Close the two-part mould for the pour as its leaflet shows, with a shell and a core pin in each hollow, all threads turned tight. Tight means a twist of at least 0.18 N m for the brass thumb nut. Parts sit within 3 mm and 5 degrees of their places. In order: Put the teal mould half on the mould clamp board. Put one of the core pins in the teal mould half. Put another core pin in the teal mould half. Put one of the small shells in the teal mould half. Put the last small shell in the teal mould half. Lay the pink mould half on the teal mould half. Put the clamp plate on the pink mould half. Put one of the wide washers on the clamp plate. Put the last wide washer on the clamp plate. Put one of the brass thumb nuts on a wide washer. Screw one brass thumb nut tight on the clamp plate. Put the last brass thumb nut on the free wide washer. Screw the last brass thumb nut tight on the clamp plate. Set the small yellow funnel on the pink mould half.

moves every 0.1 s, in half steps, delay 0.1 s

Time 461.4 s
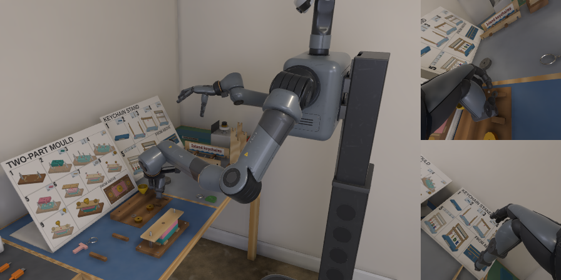C522 R476603616452587512415450520096t517487622i529606623m506607625r482607621e600603636 L450667533501600500510500401009t517471607i526436609m506456575r487460567e517610452

L501510502
L501510502
hold
hold
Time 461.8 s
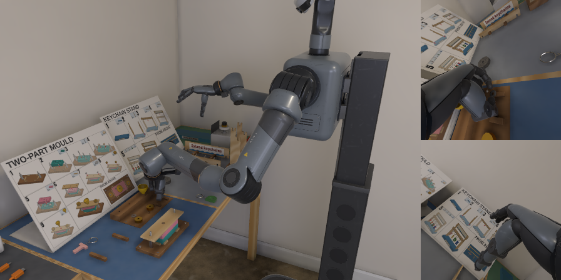C522 R476603616452587512415450520096t517487622i529606623m506607625r482607621e600603636 L451669534501600500510499401009t517471607i526436609m506456575r487460567e517611453

L502500499i500501500
Lt500496500i500505500
hold
Lt500496500i500505500
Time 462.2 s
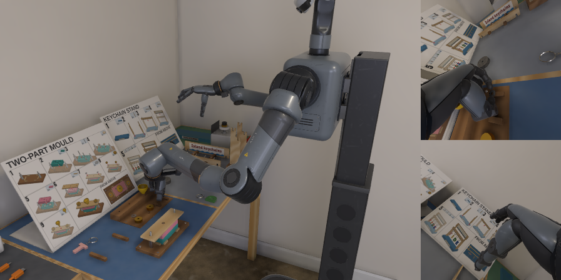C522 R476603616452587512415450520096t517487622i529606623m506607625r482607621e600603636 L451669533501600500510500401004t517469607i525439609m506456575r487460567e518611453

Li500505500
Lt500501500i500501500
Lt500500499i500502499r500500499
Lt501498498i500503498m500500497r500500497
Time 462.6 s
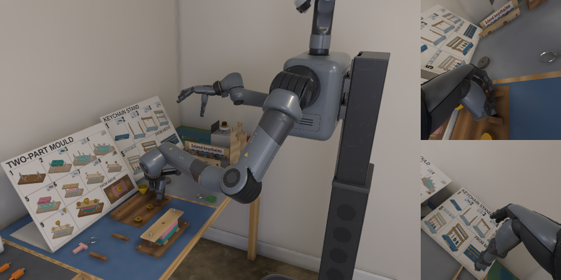C522 R476603616452587512415450520096t517487622i529606623m506607625r482607621e600603636 L451669533501600500510500401003t517469608i525442609m506456575r487460567e518611453

hold
L500502500t501496498i500504498m500500497r500500497
Lm500500497r500500497
Lt500495499m500500497r500500497
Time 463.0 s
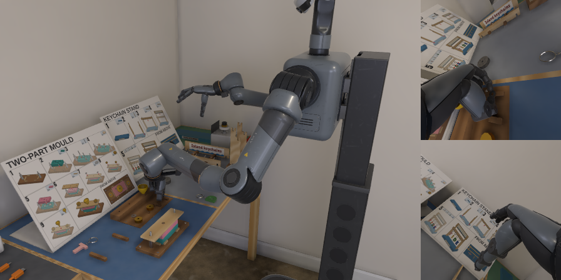C522 R476603616452587512415450520096t517487622i529606623m506607625r482607621e600603636 L451669533501600500510500401004t517469607i525442609m506456571r487460563e518611453

L500500500m500500497r500500497
Lm500500497r500500497
hold
Lt501496498m500500497r500499498
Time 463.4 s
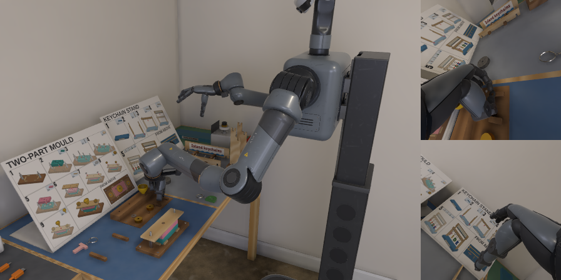C522 R476603616452587512415450520096t517487622i529606623m506607625r482607621e600603636 L451669533501600500510500401003t517469608i525442609m506456567r487460560e518611453

hold
hold
L500496500
L500490500
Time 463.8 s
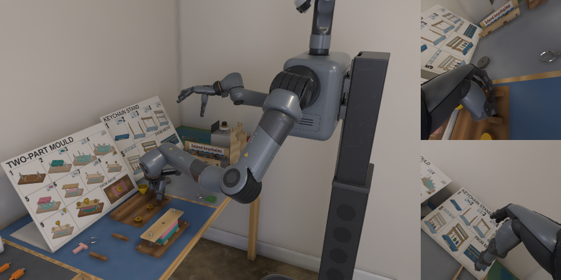C522 R476603616452587512415450520096t517487622i529606623m506607625r482607621e600603636 L451669533501600500510499401003t517469607i525442609m506456565r487459558e517611453

L500484500
L500482500
L503482492
L508480482
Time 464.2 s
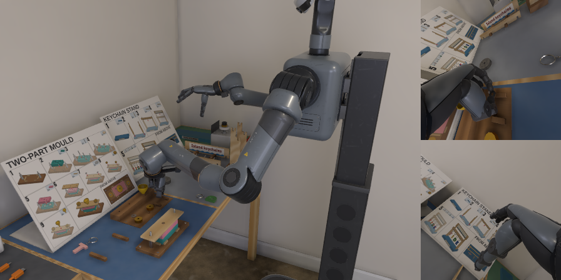C522 R476603616452587512415450520096t517487622i529606623m506607625r482607621e600603636 L451665533501600500510500401003t517469607i525442609m506456565r487459558e517610451

L517478456
L528474430500504500500
L538472411500506500500
L540470402500504500500
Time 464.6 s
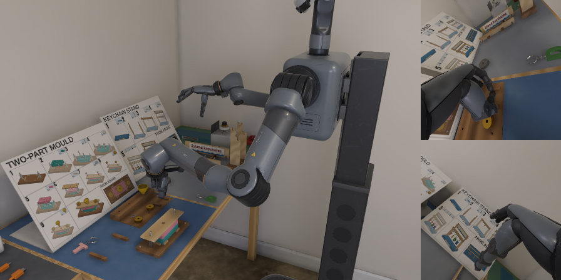C522 R476604616452587512415450520096t517487622i529606623m506607625r482607621e600603636 L455660522500600500508500400003t517469607i525442609m506456565r487459558e522607444

L540470402500504500500
L539470404500506500500
L535474415499506498500
L527480433
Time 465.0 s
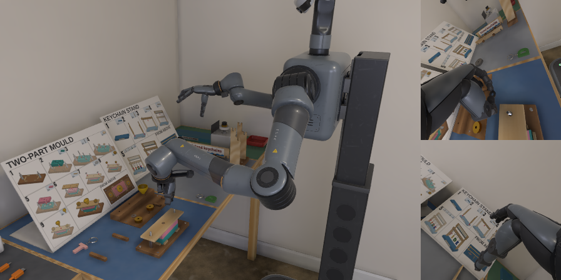C522 R476603616452587512415450520096t517487622i529606623m506607625r482607621e600603636 L465653498499600500504500400003t517469607i525442609m506456565r487459558e537597426

L518492454499502498500
L511504474
L504510488
L500512496
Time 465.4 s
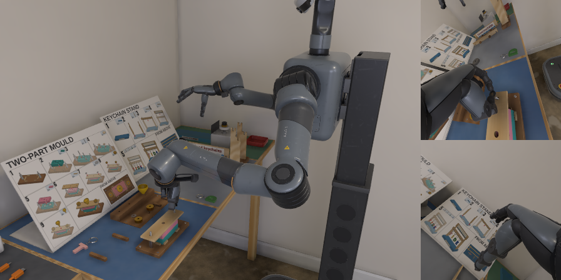C522 R476603616452587512415450520096t517487622i529606623m506607625r482607621e600603636 L468653492500600500503500400003t517469607i525442609m506456565r487459558e541595423

hold
L500502500
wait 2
L500502500
L498506501500502500500
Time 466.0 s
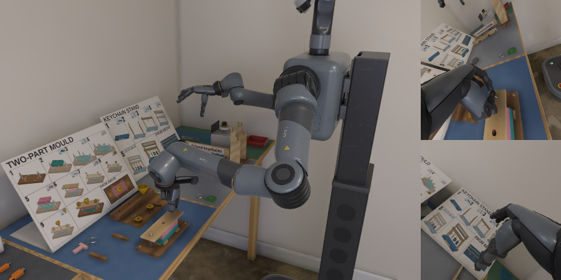C522 R476603616452587512415450520096t517487622i529606623m506607625r482607621e600603636 L468654491500600500503500400003t517469607i525442609m506456565r487459558e541595423

L498510501
L498510501502502499500
L500510500
L500512500500500500500
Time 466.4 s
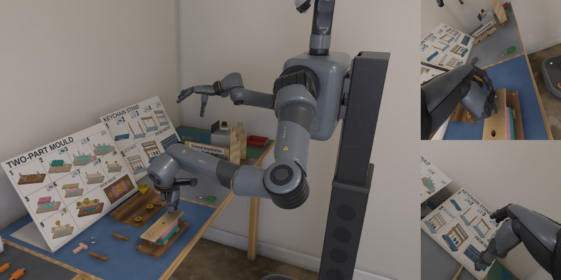C522 R476603616452587512415450520096t517487622i529606623m506607625r482607621e600603636 L467656492500600500502500400003t517469607i525442609m506456565r487459558e541596424

L500510500
hold
hold
hold
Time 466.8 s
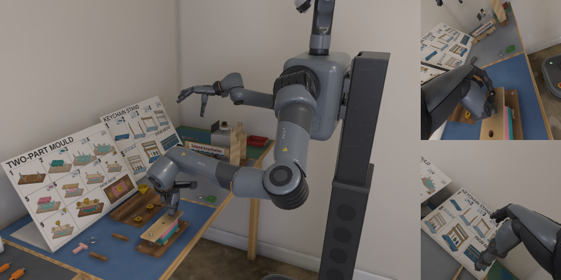C522 R476603616452587512415450520096t517487622i529606623m506607625r482607621e600603636 L467658492500600500502500400003t517469607i525442609m506456565r487459558e541596424

Lt501498499i500502499
Lt500501500i500501500
Li500499500
Lt500502500i500498500
Lt500503500i501495500m500500501r500500501
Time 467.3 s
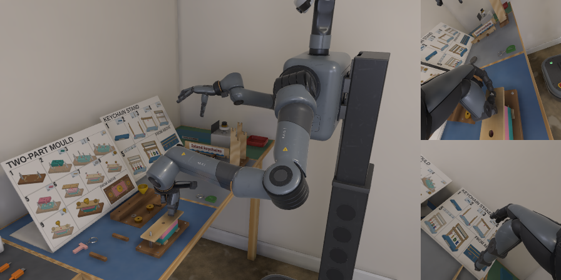C522 R476603616452587512415450520096t517487622i529606623m506607625r482607621e600603636 L467658492500600500502500400005t517470607i525441609m506456565r487459558e541596424

Lt500502500i501495500m500500505r500501504
Lm500500506r500501506
Lm500500506r500501506
Lm500500505r500500504
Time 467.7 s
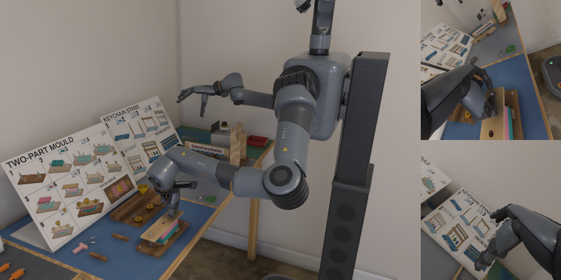C522 R476603616452587512415450520096t517487622i529606623m506607625r482607621e600603636 L467658492500600500502500400009t517472607i525436609m506456571r487460564e541596424

Lt500499500
Lm500500502r500500501
Lr500500501
Lm500500501
L500492500t500501500
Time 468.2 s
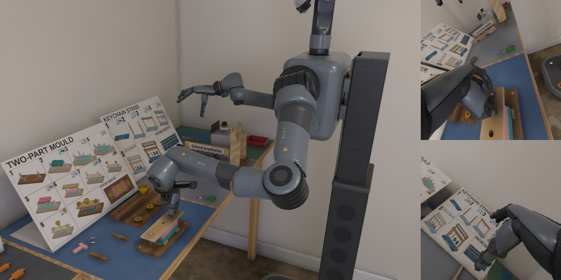C522 R476603616452587512415450520096t517487622i529606623m506607625r482607621e600603636 L467658492500600500502500400008t517471607i525436609m506457574r487460566e541596424

L500482500
L491478504500504500500
L473480509501508502500
L448496517502516506500
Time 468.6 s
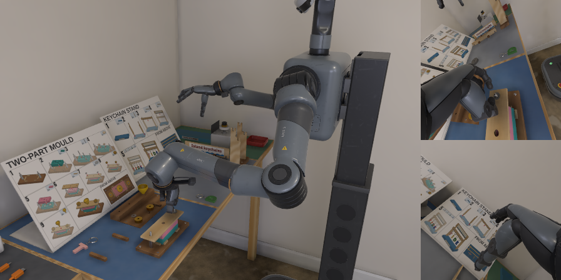C522 R477603616452587512415450520096t517487622i529606623m506607625r482607621e600603636 L466654492500600500500500400009t517472607i525436609m506457575r487460567e539595424

L424518526503524507500
L408530533504528509500
L406534534504530511500
L411532532504530511500
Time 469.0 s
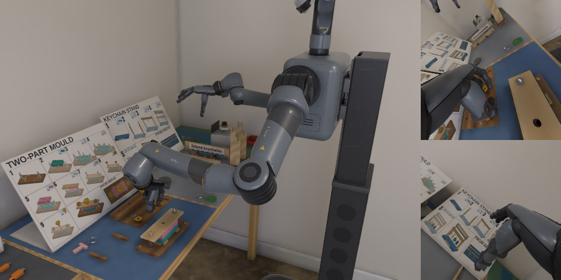C522 R476604616452587512415450520096t517487622i529606623m506607625r482607621e600603636 L446659499494600504479503402009t517472607i525436609m506457575r487460567e519599437

L421528528502526510500
L435524522501520508500
L456522514502514506500
L477522507501508504500
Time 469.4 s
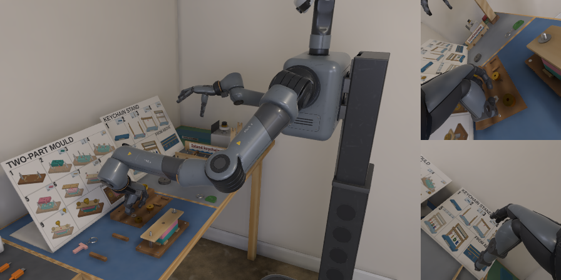C522 R476604616452587512415450520096t517487622i529606623m506607625r482607621e600603636 L431665504490599508463504407009t517472607i525436609m506457575r487460567e505600451

L490520502
L498514501
hold
hold
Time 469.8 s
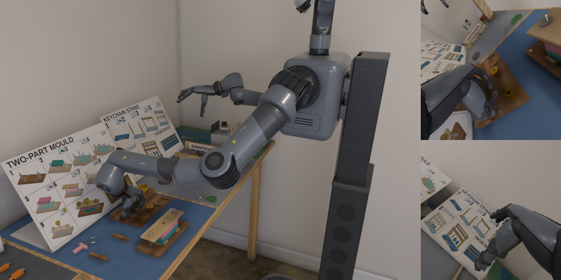C522 R476603616452587512415450520096t517487622i529606623m506607625r482607621e600603636 L430668505489599509462504408009t517472607i525436609m506457575r487460567e504600454

L501500497
hold
L500502500
L500508500
L501510502
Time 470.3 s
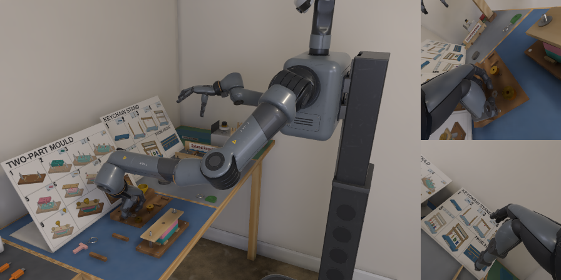C522 R476603616452587512415450520096t517487622i529606623m506607625r482607621e600603636 L430668504488599508462503408009t517472607i525436609m506457575r487460567e504600454

L501510502497500499500
L501510502
hold
hold
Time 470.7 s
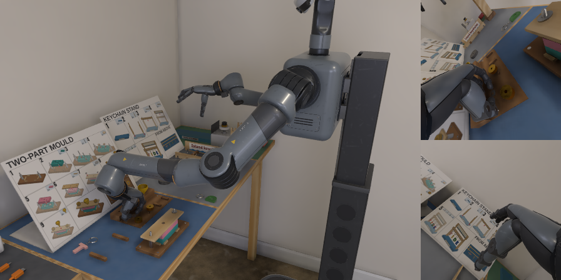C522 R476603616452587512415450520096t517487622i529606623m506607625r482607621e600603636 L430671505489599507462503408009t517472607i525437609m506457575r487460567e503600455

hold
Lt500495500i500505500
hold
L500502500
Lt500498500i500505500
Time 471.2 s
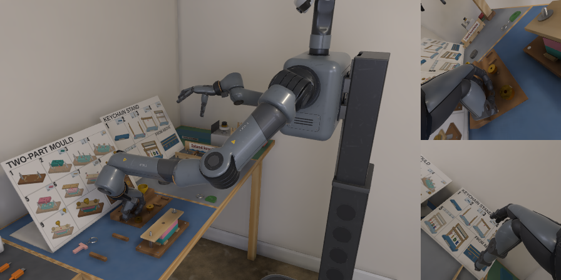C522 R476603616452587512415450520096t517487622i529606623m506607625r482607621e600603636 L430671505489599507462503408003t517468607i525440609m506457575r487460567e503600455

Lt500501499i500502499m500500499
Lt501499498i500503498m500500497r500500497
Lt501498498
Lt501496499i500504499m500500497r500500497
